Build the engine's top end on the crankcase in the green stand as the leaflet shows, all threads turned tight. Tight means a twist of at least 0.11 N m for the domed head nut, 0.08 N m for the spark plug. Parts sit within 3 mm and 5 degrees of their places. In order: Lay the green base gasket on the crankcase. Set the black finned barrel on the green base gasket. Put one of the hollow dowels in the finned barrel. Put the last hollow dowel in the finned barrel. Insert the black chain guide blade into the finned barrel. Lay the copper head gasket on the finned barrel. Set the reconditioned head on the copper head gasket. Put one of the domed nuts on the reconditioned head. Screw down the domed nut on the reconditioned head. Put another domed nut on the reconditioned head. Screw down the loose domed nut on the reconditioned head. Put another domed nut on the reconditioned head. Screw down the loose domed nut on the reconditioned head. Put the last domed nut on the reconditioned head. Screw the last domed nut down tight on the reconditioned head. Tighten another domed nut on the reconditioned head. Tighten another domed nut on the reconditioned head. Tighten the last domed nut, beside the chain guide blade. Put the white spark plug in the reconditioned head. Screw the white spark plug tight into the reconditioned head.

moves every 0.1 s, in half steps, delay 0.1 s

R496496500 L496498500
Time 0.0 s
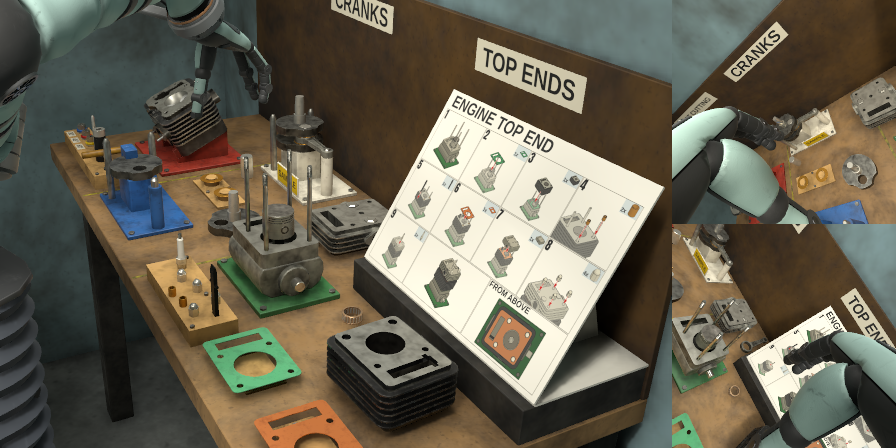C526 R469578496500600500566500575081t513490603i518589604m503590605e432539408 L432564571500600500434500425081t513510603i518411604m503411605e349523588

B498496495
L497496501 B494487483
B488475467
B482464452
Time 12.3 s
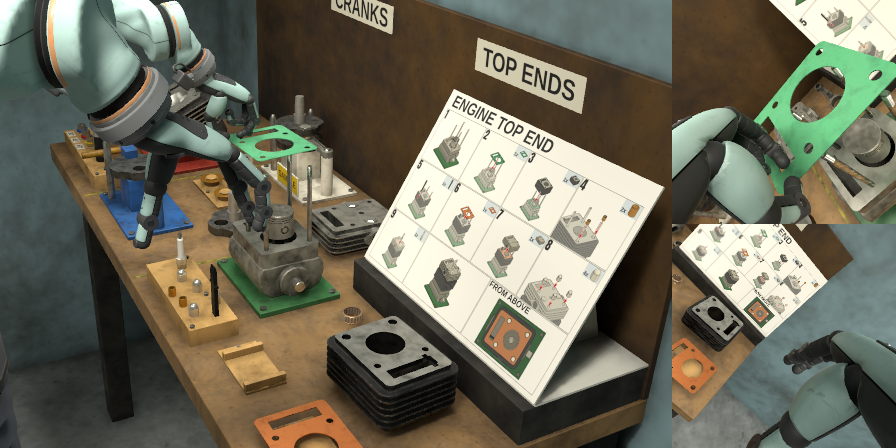C526 R473578410500600500589500546081t513490603i518589604m503590605e407538341 L463613558500600500411500454005t515475591i515451592m505463558e375554577

L502508501499502502500
L507520504498504506500
L505520503500504507500
L502516501501504503500
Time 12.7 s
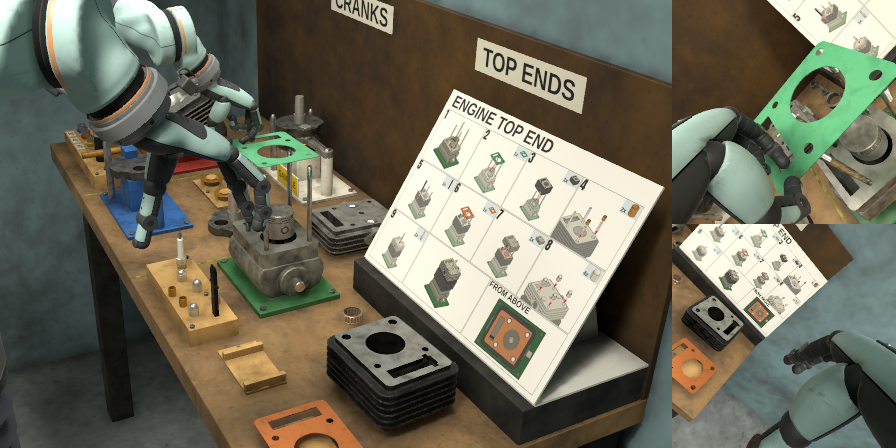C526 R473578410500600500589500546081t513490603i518589604m503590605e407538341 L464616559497600499410497456005t515475591i515451592m505463558e376555576

L500508500
hold
hold
hold
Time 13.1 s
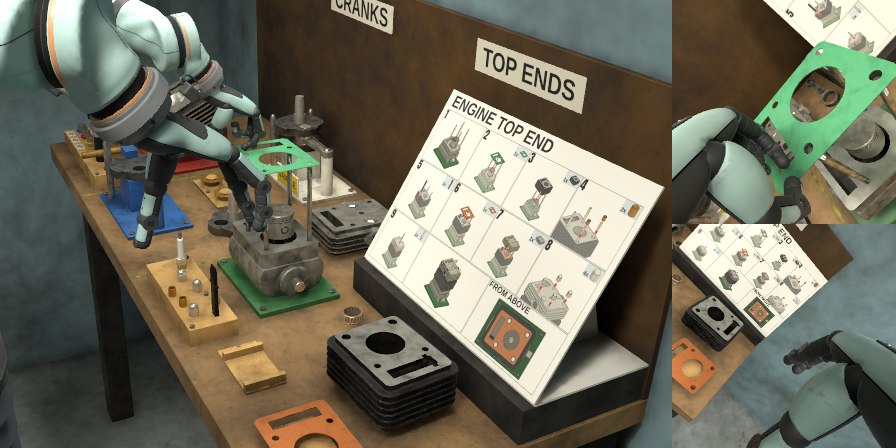C526 R473578410500600500589500546081t513490603i518589604m503590605e407538341 L465618559496600500410497457005t515475591i515451592m505463558e377556576

L497500501
L498504503
L496508502501500503500t499496498i501504497
L497508501
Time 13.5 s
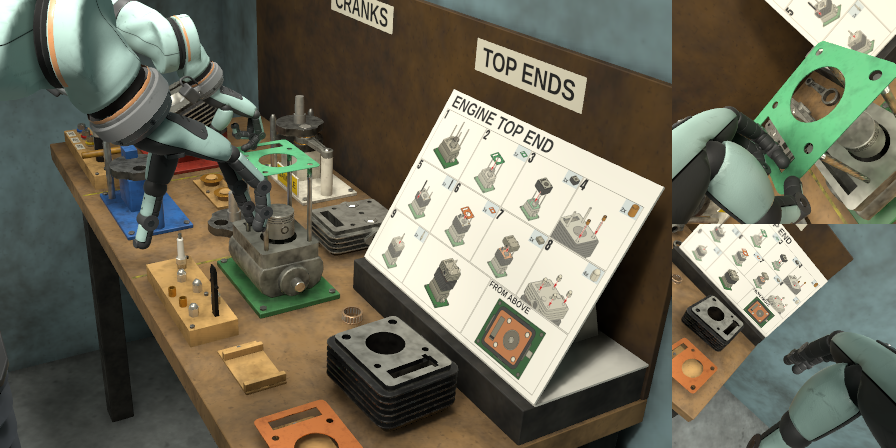C526 R473578410500600500589500546081t513490603i518589604m503590605e407538341 L465619559496600500410496457005t515475591i515451592m505463558e377557576

L498508499500500500500
L498508499
hold
hold
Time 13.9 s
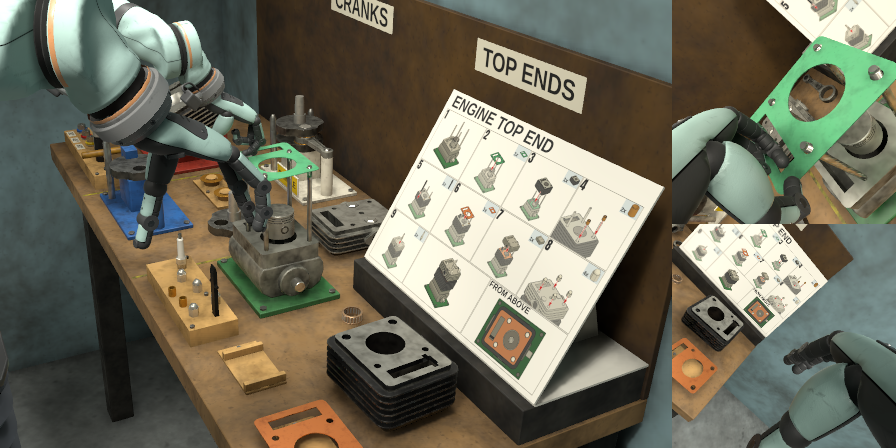C526 R473578410500600500589500546081t513490603i518589604m503590605e407538341 L465621559495600500410496457005t514475591i515452591m505463558e378558576

hold
L496504500498500503500
L497512498495500508500
L498520499497500508500
L499528502500500504500
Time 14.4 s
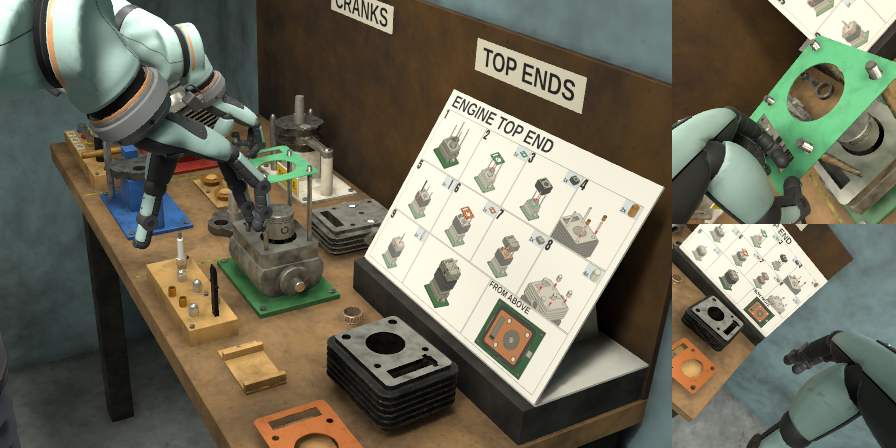C526 R473578410500600500589500546081t513490603i518589604m503590605e407538341 L464623559492600498410492457005t515475591i515452591m505463558e379558576

L497534501e511514498
L497536501e508512498
L497534501e507518500
L497528501
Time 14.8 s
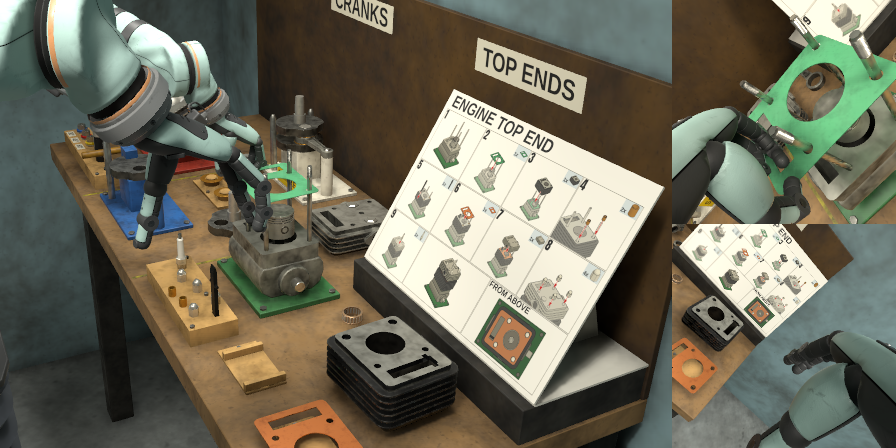C526 R473578410500600500589500546081t513490603i518589604m503590605e407539341 L464631559490599498410490457005t514475591i516452591m505463558e381561575

L498516499
hold
hold
L496496500
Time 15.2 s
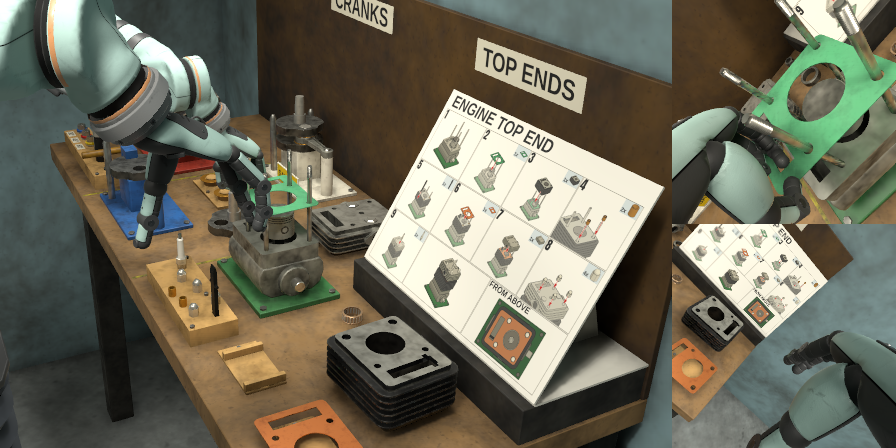C526 R473578410500600500589500546081t513490603i518589604m503590605e407539341 L465635559490599498410490457005t514475591i516452591m505463558e382564575

L496498500
L497514501499500502500
L497530501
L498540499498498503500
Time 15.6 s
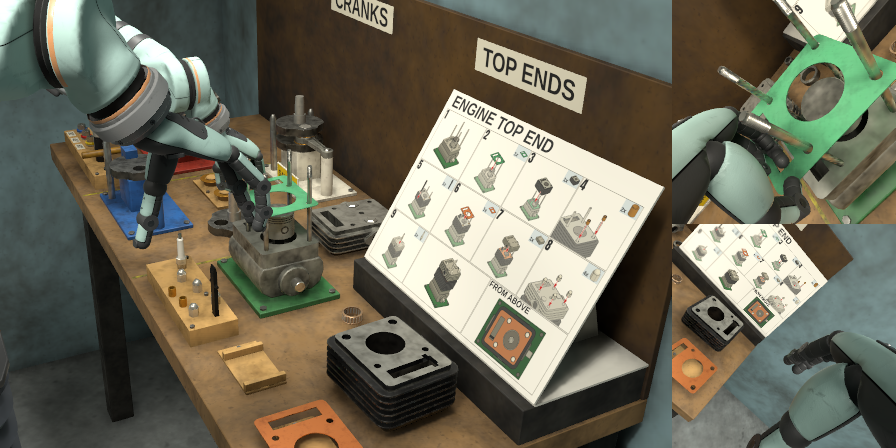C526 R473578410500600500589500546081t513490603i518589604m503590605e407539341 L464637559489599497410489457005t514475591i516452591m505463558e382565575

L497544501
L496542500497500501500
L497532501497500501500
L497524501
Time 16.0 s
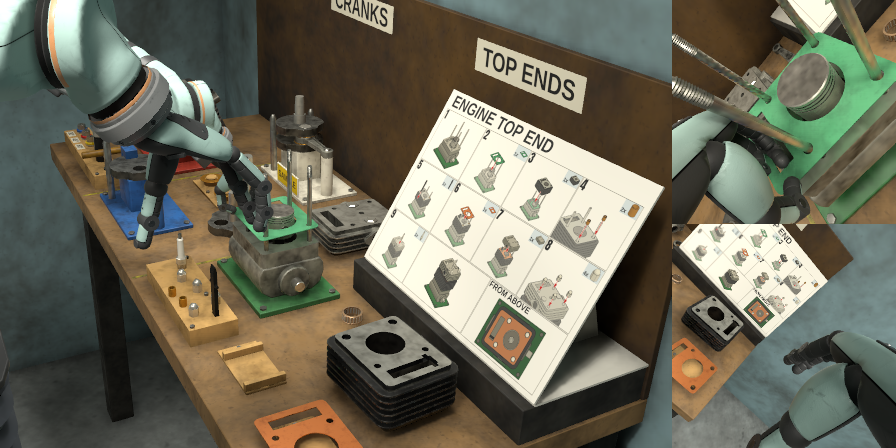C526 R473578410500600500589500546081t513490603i518589604m503590605e407539341 L464646559488599496411487456004t514475591i516452590m505463558e384570575

L497518498
L498510499
hold
hold
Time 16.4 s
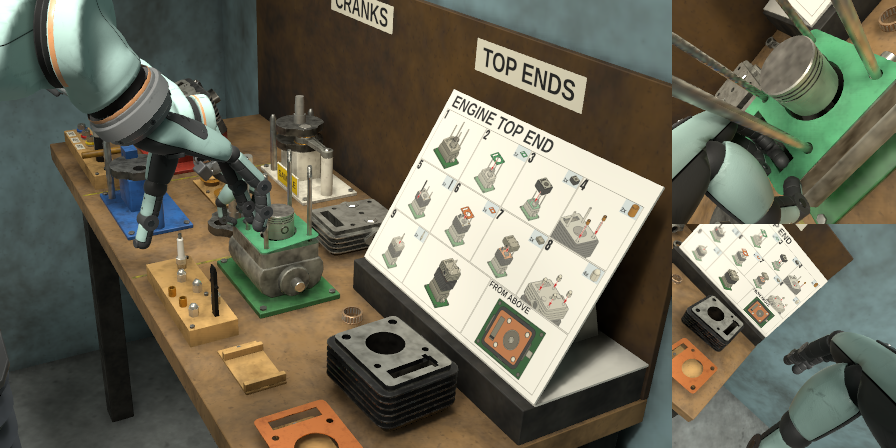C526 R473578410500600500589500546081t513490603i518589604m503590605e407539341 L465651559487599495411486456004t514475591i516452590m505463558e385573575

Lt501496498i500503500
Lt501498498i500500501m500500501
Lt500501499i499495501m500500502
Lt500504501i499491501m500499503
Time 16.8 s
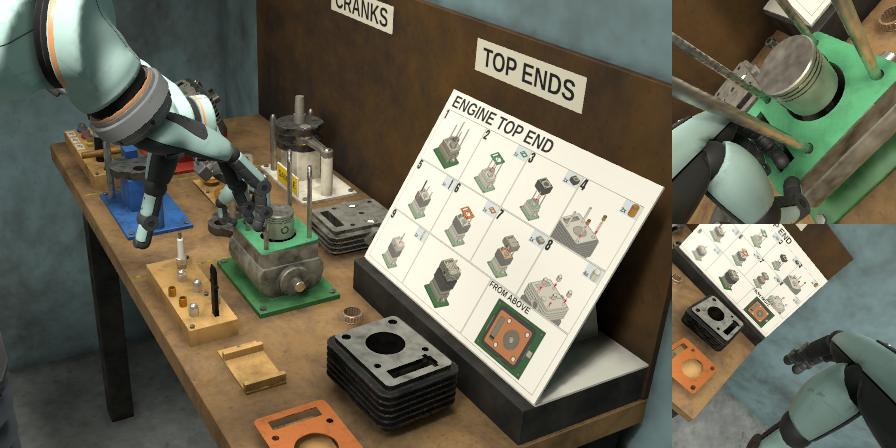C526 R473578410500600500589500546081t513490603i518589604m503590605e407539341 L465651559487599495411486456004t514475591i515452591m505463558e385573575

Li499491501m500499503
L497498501t500504500m500500502
Lt500501499i500498500m500501502
hold
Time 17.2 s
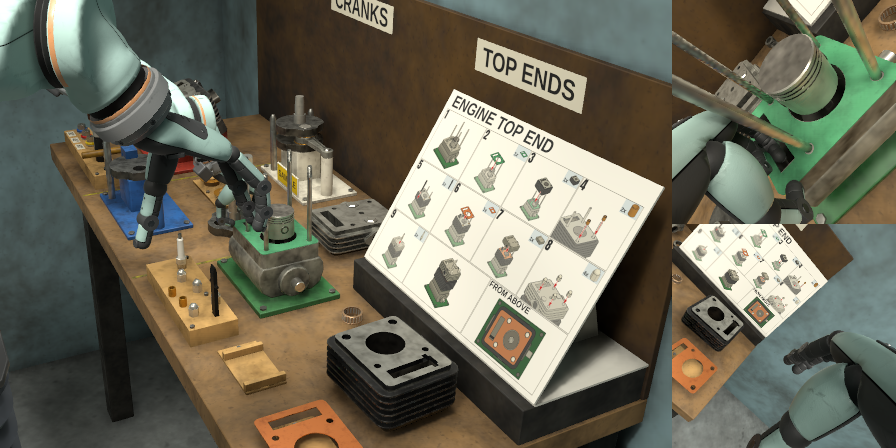C526 R473578410500600500589500546081t513490603i518589604m503590605e407539341 L464651559487599495411486456013t514478591i514443592m505463561e385573575

L498494499m500500501
L498482499
L497464501
L497444501
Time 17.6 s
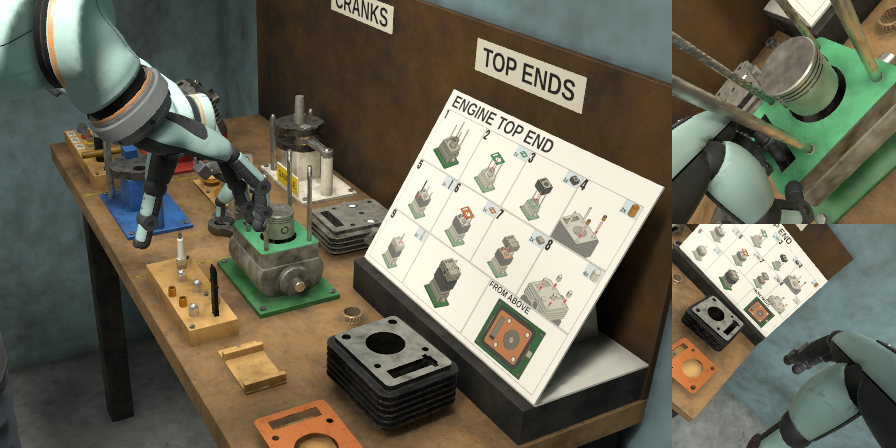C526 R473578410500600500589500546081t513490603i518589604m503590605e407539341 L464650559487599495411486456013t514479590i515442592m505463562e385572575

L498426499
L498414499e492450497
L498410499
L498408499
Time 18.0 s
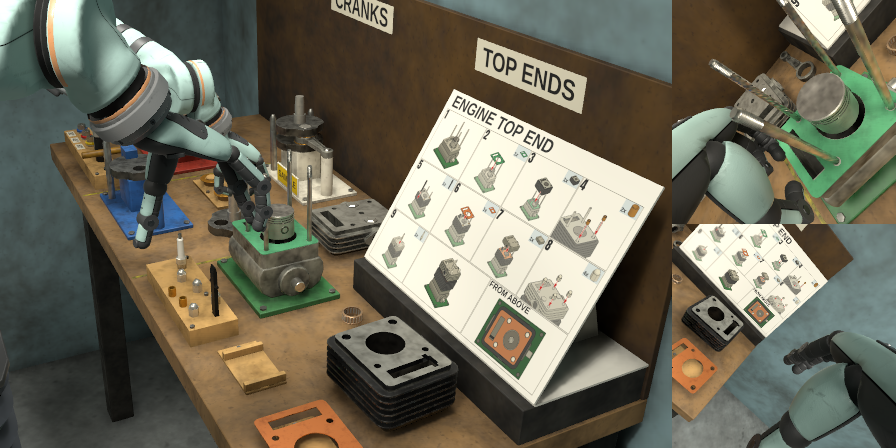C526 R473578410500600500589500546081t513490603i518589604m503590605e407539341 L464635559487599495411487456013t514479590i515442592m505463563e382564575

L498408499
L497418501
L497430501
L498450499
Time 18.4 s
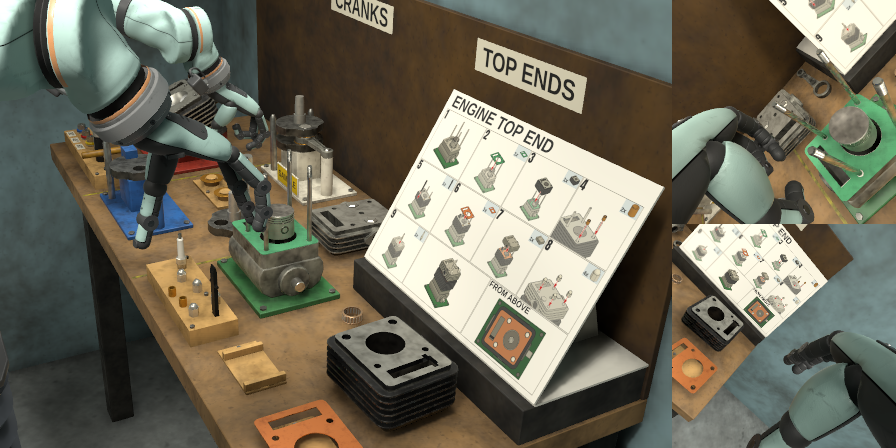C526 R473578410500600500589500546081t513490603i518589604m503590605e407539341 L464616559487599495411487456013t514479590i515442592m505463563e379554575

L498470499
L497484501
hold
hold
